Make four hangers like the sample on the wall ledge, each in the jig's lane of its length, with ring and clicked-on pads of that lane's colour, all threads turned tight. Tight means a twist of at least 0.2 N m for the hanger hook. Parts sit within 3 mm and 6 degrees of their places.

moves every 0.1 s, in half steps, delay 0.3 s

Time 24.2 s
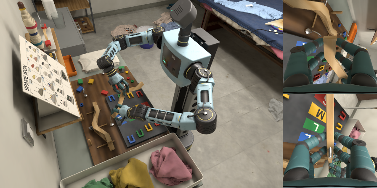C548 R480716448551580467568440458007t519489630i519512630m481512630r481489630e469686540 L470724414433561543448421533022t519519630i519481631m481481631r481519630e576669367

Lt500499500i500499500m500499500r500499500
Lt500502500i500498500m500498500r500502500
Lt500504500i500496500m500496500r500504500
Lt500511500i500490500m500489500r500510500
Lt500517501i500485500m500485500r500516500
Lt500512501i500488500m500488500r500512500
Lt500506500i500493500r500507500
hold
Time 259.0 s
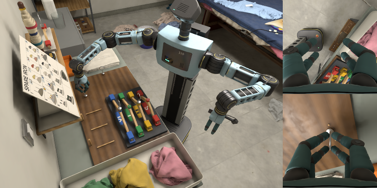C548 R403747482500600500400500496003t519492631i519511631m481509631r481491631e451682542 L601714388500600500441500419054t518535631i519465631m481466631r481535631e668672424

R503496499
R508478498500498500500
R520458491500492500500
R552448474500476500500
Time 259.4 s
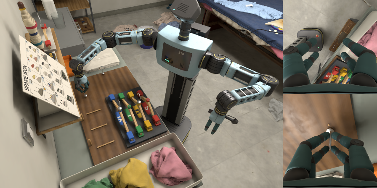C548 R403747482500600500400500496001t519493631i519510631m481508632r481491631e451682542 L601714388500600500441500419054t518535631i519465631m481466631r481535631e668672424

R587446456500458500500
R616448441500444500500
R630448433498438499500
R635448432498434499500
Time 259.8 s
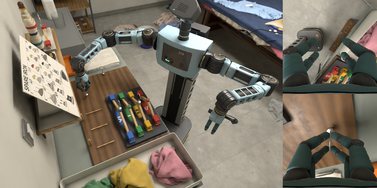C548 R408741479500600500401500487001t519493631i519510631m481508631r481491631e450680543 L601714388500600500441500419054t518535631i519465631m481466631r481535631e668672424

R636448430499434497500
R636450430501434498500
R636448430501434498500
R636448430501434498500e499490426
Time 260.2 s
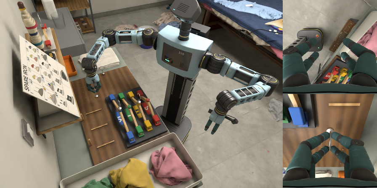C548 R431732468499600499412499452001t519493631i519510631m481508631r481491631e450679543 L601714388500600500441500419054t518535631i519465631m481466631r481535631e668672424

R636448430499434497500e503484417
R636448430499434497500
R635450432498434499500
R629452435500436500500
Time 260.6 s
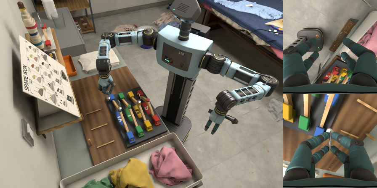C548 R454723456500600500438500422001t519493631i519510631m481508631r481491631e450678534 L601714388500600500441500419054t518535631i519465631m481466631r481535631e668672424

R617458442500442500500
R589480457499458497500
R558504473499472497500
R526514488
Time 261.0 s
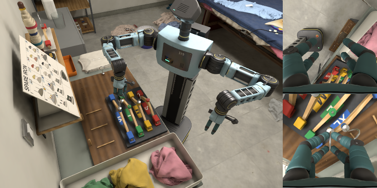C548 R477714444499600500473500404001t519493631i519510631m481508631r481491631e452675517 L602714388500600500441500419054t518535631i519465631m481466631r481535631e668672424

hold
R501502503
hold
hold
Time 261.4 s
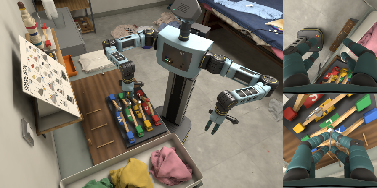C548 R487714439500600500489500401001t519493631i519510631m481508631r481491631e456675507 L602714388500600500441500419054t518535631i519465631m481466631r481535631e668672424

hold
hold
R497500505
hold
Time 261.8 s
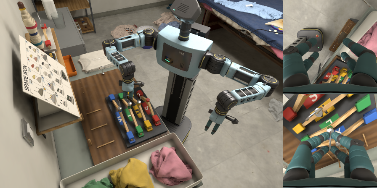C548 R487714439501600500489500401001t519493631i519510631m481508631r481491631e456675507 L602714388500600500441500419054t518535631i519465631m481466631r481535631e668672424

hold
hold
hold
R501500503501500503500
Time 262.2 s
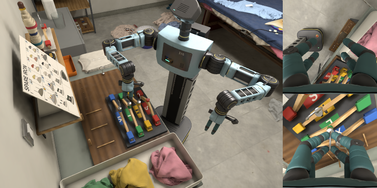C548 R487714439501600500489500401001t519493631i519510631m481508631r481491631e456675507 L602714388500600500441500419054t518535631i519465631m481466631r481535631e668672424

R501502503500498504500
R502504501
R501506503
R501510503
R498512503
hold
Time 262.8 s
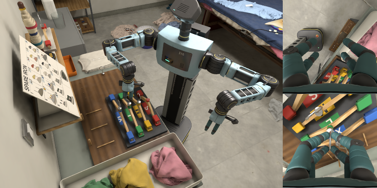C548 R487715439499600500489500401001t519493631i519510631m481508631r481491631e456675507 L602714388500600500441500419054t518535631i519465631m481466631r481535631e668672424

hold
R501500503
hold
hold
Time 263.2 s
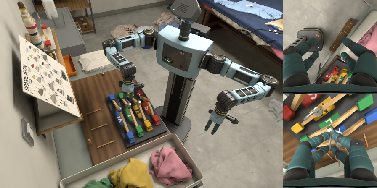C548 R487717439499600500490500401001t519493631i519510631m481508631r481491631e456676507 L602714388500600500441500419054t518535631i519465631m481466631r481535631e668672424

R501502503
R501506503500508500500
R501506503500550500500
R500504504500598500500
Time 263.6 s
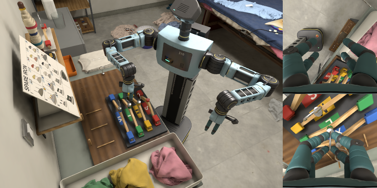C548 R487717439499600500490500401001t519493631i519510631m481508631r481491631e456676507 L602714388500600500441500419054t518535631i519465631m481466631r481535631e668672424

R500502504500632500500
R500500504500644500500i500499500r500504499
R501500503500648500500
R501500503500648500500
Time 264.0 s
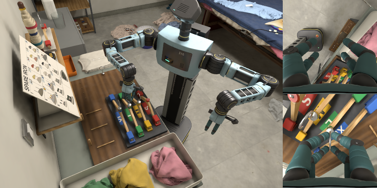C548 R487718439499600501446500416001t519493631i519510631m481508631r481491631e456676507 L602714388500600500441500419054t518535631i519465631m481466631r481535631e668672424

R501500503500648500500
R499500502500648500500
R499500502500648500500
R500500504499648502500
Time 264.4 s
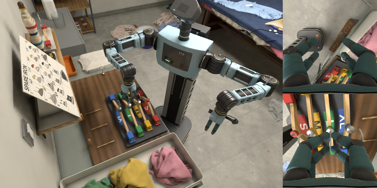C548 R488718439500600502402500478001t519493631i519510631m481509631r481492631e456677507 L602714388500600500441500419054t518535631i519465631m481466631r481535631e668672424

R500500504499648502500
R500500504500648500500
R498500503500648500500
R498500503500648500500
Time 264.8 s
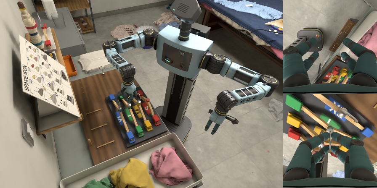C548 R488718439501600501430500571001t519493631i519510631m481509631r481492631e456678507 L602714388500600500441500419054t518535631i519465631m481466631r481535631e668672424

R498500503500648500500e499496502
R499500502500648500500
R501500503500648500500
R500500504500646500500
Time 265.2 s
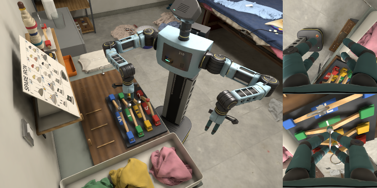C548 R487718439501600500501500600001t519492631i519510631m481508631r481492631e456679507 L602714388500600500441500419054t518535631i519465631m481466631r481535631e668672424

R500500504498646499500
R498500503498640499500
R498500503500598500500
R498500503500550500500
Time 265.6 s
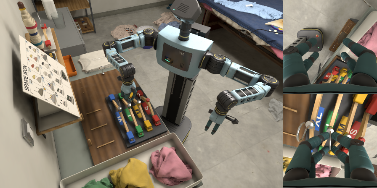C548 R487718439501600499578500562001t519493631i519510631m481509631r481492631e456678508 L602714388500600500441500419054t518535631i519465631m481466631r481535631e668672424

R501500503500516500500
hold
hold
R500492504r500502499
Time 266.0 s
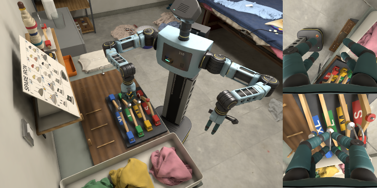C548 R487718439500600498599500513001t519493631i519510631m481509631r481492631e456679508 L602714388500600500441500419054t518535631i519465631m481466631r481535631e668672424

R498482503500498500500t500501500i500499500m500499500r500501500
R500468504502486501500t500499500i500501500m500501500r500499500e499478497
R501460503503466499500t500497500i500503500m500503500r500497500e501460491
R502470504503426499500t500496500i500504500m500504500r500496500
R501484503502390501500t500496500i500502500m500504500
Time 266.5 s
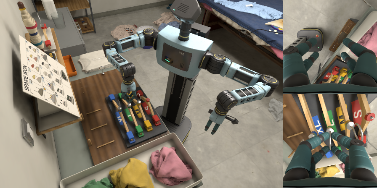C548 R487717439500600498599500513002t519492631i519510631m481509632r481491631e456678508 L602714388500600500441500419054t518535631i519465631m481466631r481535631e668672424

R498496503500366500500m500502500r500498500
R498500503500356500500i500499500
R500500504500354500500
R501498503499352502500
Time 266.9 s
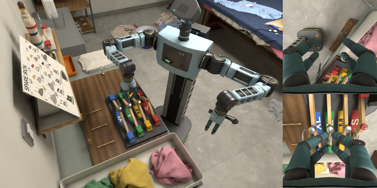C548 R488712439500600500582500557009t519488631i519513631m481513632r481488631e456674507 L602714388500600500441500419054t518535631i519465631m481466631r481535631e668672424

R501498503499352502500
R501498503500354500500
R501500503500354500500
R499500502498354499500
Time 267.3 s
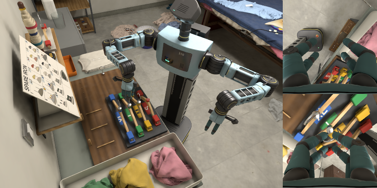C548 R487712439500600500519500598009t519488631i519513631m481513632r481488631e456674507 L602714388500600500441500419054t518535631i519465631m481466631r481535631e668672424

R498500503498352499500
R500498504500352500500
R500498504500352500500
R501498503500354500500e500494500
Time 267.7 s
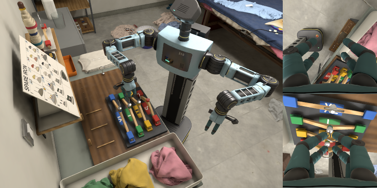C548 R487712439500600500435500576009t519488631i519512631m481513632r481488631e456674507 L602714388500600500441500419054t518535631i519465631m481466631r481535631e668672424

R501500503500354500500
R501500503500354500500
R499504502500354500500
R499508502500354500500
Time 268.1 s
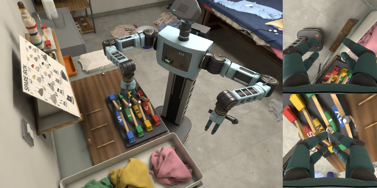C548 R487712439500600500401500486009t519488631i519512631m481513632r481488631e456674507 L602714388500600500441500419054t518535631i519465631m481466631r481535631e668672424

R498516503500352500500
R500524504500368500500
R500522504500452500500
R501516503500548500500
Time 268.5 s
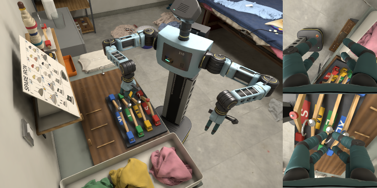C548 R487713439500600500439500421009t519488631i519512631m481513632r481488631e456674507 L602714388500600500441500419054t518535631i519465631m481466631r481535631e668672424

R501506503498616499500
R501502503498640499500
R501500503498646499500
R501500503500648500500
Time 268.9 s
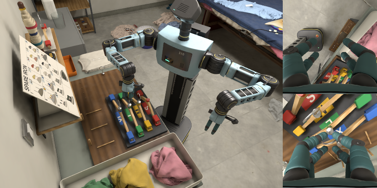C548 R487716439500600500474500404009t519488631i519512631m481513632r481488631e456676507 L602714388500600500441500419054t518535631i519465631m481466631r481535631e668672424

R499500502500648500500
R499500502500648500500i500501500
R498500503500648500500
R500500504500648500500r500499500e499496502
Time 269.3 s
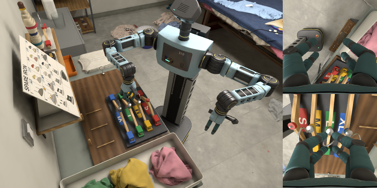C548 R487717439500600500410500457008t519488631i519512631m481513632r481488631e456676507 L602714388500600500441500419054t518535631i519465631m481466631r481535631e668672424

R501500503500648500500
R501500503500648500500
R501500503500648500500
R498500503500648500500
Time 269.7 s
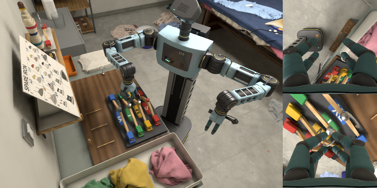C548 R487717439500600500410500544008t519488631i519512631m481513632r481488631e456677507 L602714388500600500441500419054t518535631i519465631m481466631r481535631e668672424

R499500502500648500500
R499498502500632500500r500499500
R501492503500548500500
R500486504500454500500i500501500
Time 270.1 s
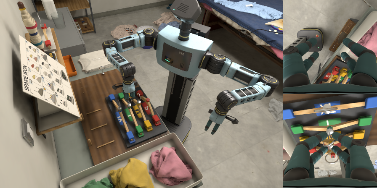C548 R487717439500600500489500599008t519488631i519512631m481513632r481488631e456677507 L602714388500600500441500419054t518535631i519465631m481466631r481535631e668672424

R500480504500384500500
R501478503500360500500
R501480503500354500500
R501486503500352500500e498478499
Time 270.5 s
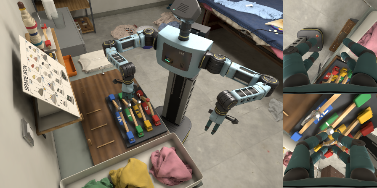C548 R487716439500600500517500598009t519488631i519513631m481513632r481487631e456677507 L602714388500600500441500419054t518535631i519465631m481466631r481535631e668672424

R498492503498352499500i500499500r500501500e498474503
R498494503498352499500e498482503
R498496503498352499500
R501500503500352500500
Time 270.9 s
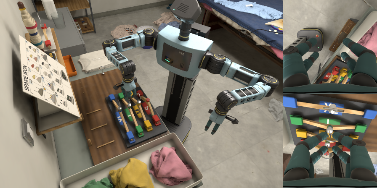C548 R487713439500600500436500577009t519488631i519513631m481513632r481487631e456674507 L602714388500600500441500419054t518535631i519465631m481466631r481535631e668672424

R501500503500352500500
R501500503500352500500
R501502503500354500500
R500508504498354499500
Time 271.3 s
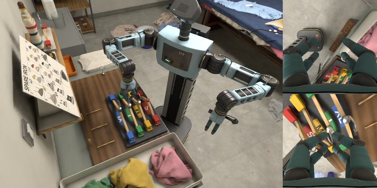C548 R487712439500600500401500487008t519488631i519512631m481513632r481488631e456672507 L602714388500600500441500419054t518535631i519465631m481466631r481535631e668672424

R500516504498352499500
R498524503500360500500
R499518502500402500500
R501510503500450500500
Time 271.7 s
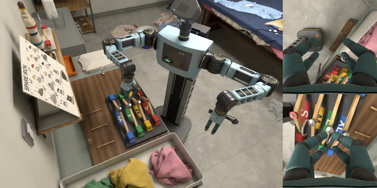C548 R487713439500600500439500421008t519488631i519512631m481513632r481488631e456673507 L602714388500600500441500419054t518535631i519465631m481466631r481535631e668672424

R501502503
hold
hold
R499502502500550500500t500505500i500495500m500494499r500505500
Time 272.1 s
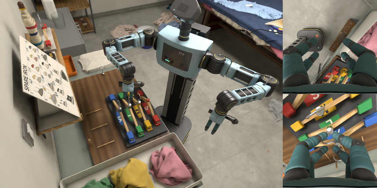C548 R487716439500600500499500400008t519488631i519512631m481513632r481488631e456675508 L602714388500600500441500419054t518535631i519465631m481466631r481535631e668672424

R499504502500600500500e499496502
R501504503500636500500t500505500m500494500
R500502504500646500500t500505500i500495500m500495500r500505500
R501502503500646500500t500502499i500498499m500498499r500502499
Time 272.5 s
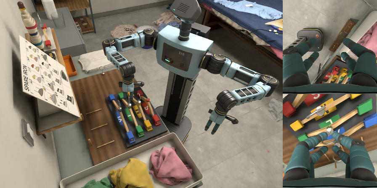C548 R487716439500600500493500400007t519488631i519512631m481512632r481488631e456675508 L602714388500600500441500419054t518535631i519465631m481466631r481535631e668672424

R501502503500648500500t500505498i500492497m500493497r500508497
R499500502500648500500i500494498m500494497r500506498
R499500502500648500500
R499500502500648500500m500495498
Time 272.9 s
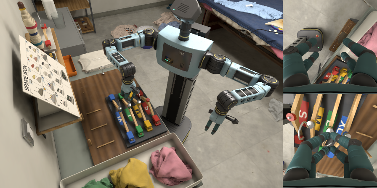C548 R487717439500600500421500439000t519494632i519507631m481507631r481493631e456674508 L602714388500600500441500419054t518535631i519465631m481466631r481535631e668672424

R501500503499648502500
R501500503499648502500
R501500503500648500500
R501500503500648500500t500503499m500495498r500504498
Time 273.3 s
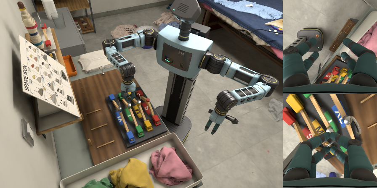C548 R487717439500600500406500534000t519494631i519507631m481506631r481494631e456675507 L602714388500600500441500419054t518535631i519465631m481466631r481535631e668672424

R501500503500648500500i500495498
R501500503500648500500e499494502
R501500503500630500500
R498494503500548500500i500496498m500496498r500503498
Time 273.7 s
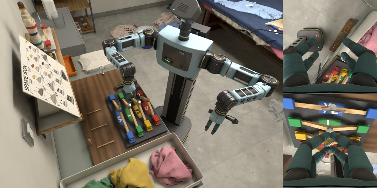C548 R487717439500600500468500595000t519494631i519507631m481507631r481494631e456675507 L602714388500600500441500419054t518535631i519465631m481466631r481535631e668672424

R499488502500454500500
R499480502500386500500
R501478503500360500500
R500480504500354500500
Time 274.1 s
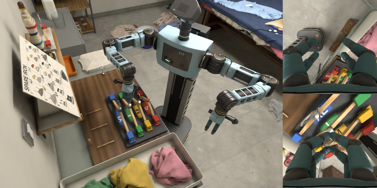C548 R487716439500600500524500597000t519494631i519507631m481507631r481494631e456674508 L602714388500600500441500419054t518535631i519465631m481466631r481535631e668672424

R500484504500352500500t500502498
R501490503500352500500
R501494503498352499500i500496498
R499498502498352499500
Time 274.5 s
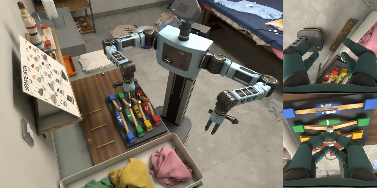C548 R487713439500600500455500590000t519494631i519507631m481506631r481493630e456673507 L602714388500600500441500419054t518535631i519465631m481466631r481535631e668672424

R498500503500352500500t500503499
R498500503500352500500
R500500504500352500500
R501502503500352500500
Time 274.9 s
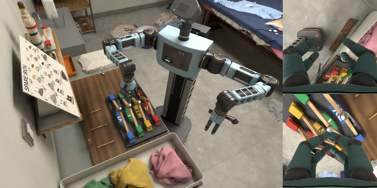C548 R487712439500600500402500521000t519494630i519506631m481506631r481493630e456673507 L602714388500600500441500419054t518535631i519465631m481466631r481535631e668672424

R501508503500354500500t500502499
R501518503500354500500i500497498
R501524503500370500500m500497498
R500522504500452500500
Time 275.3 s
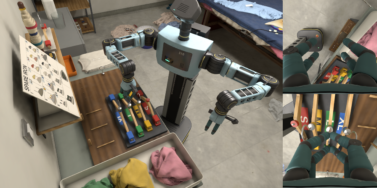C548 R487712439500600500423500436000t519494630i519506631m481506631r481493630e456674507 L602714388500600500441500419054t518535631i519465631m481466631r481535631e668672424

R498514503498546499500
R499508502498614499500i500497499r500503499
R501502503500640500500e499496502
R501502503500646500500
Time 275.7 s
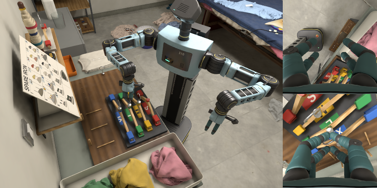C548 R487716439500600500484500401000t519494630i519507630m481507630r481494630e456675507 L602714388500600500441500419054t518535631i519465631m481466631r481535631e668672424

R501500503500648500500
R499502502500648500500
R498500503500648500500
R498500503500648500500
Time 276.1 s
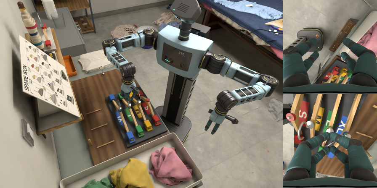C548 R487717439500600500421500439000t519494630i519506630m481507630r481494630e456675507 L602714388500600500441500419054t518535631i519465631m481466631r481535631e668672424

R500500504500648500500
R501500503500648500500
R501500503500648500500
R500500504500648500500
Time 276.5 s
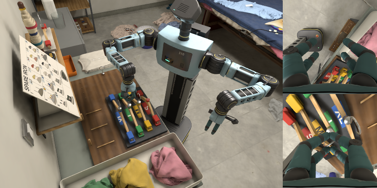C548 R487717439500600500403500523000t519493630i519506630m481507630r481494630e456675507 L602714388500600500441500419054t518535631i519465631m481466631r481535631e668672424

R500500504500648500500
R500500504500648500500t500502499i500498499
R501500503500632500500
R499494502500548500500
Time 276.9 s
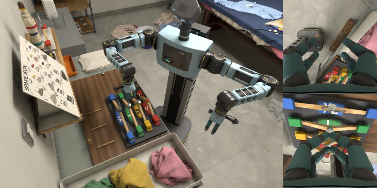C548 R487717439500600500458500591000t519493630i519506630m481507630r481494630e456676507 L602714388500600500441500419054t518535631i519465631m481466631r481535631e668672424

R499488502500454500500
R498480503499384502500
R500478504499360502500
R500480504500354500500
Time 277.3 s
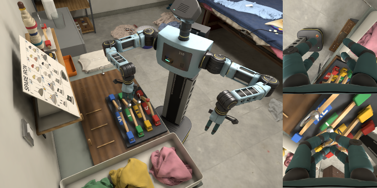C548 R487717439500600500529500596000t519493630i519506630m481507630r481494630e456677507 L602714388500600500441500419054t518535631i519465631m481466631r481535631e668672424

R501484503500352500500
R499490502500352500500
R499496502500352500500
R501498503500352500500
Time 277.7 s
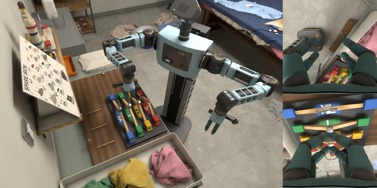C548 R487714439500600500456500590000t519493630i519507630m481507630r481494630e456675507 L602714388500600500441500419054t518535631i519465631m481466631r481535631e668672424

R501498503500352500500
R500498504498352499500
R500500504500354500500
R500504504500354500500
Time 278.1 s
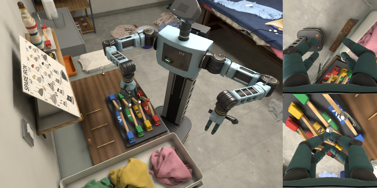C548 R487712439500600500402500521000t519493630i519507630m481507630r481494630e456675507 L602714388500600500441500419054t518535631i519465631m481466631r481535631e668672424

R499508502500354500500
R499516502500352500500i500497499
R499524502500360500500
R501520503500402500500
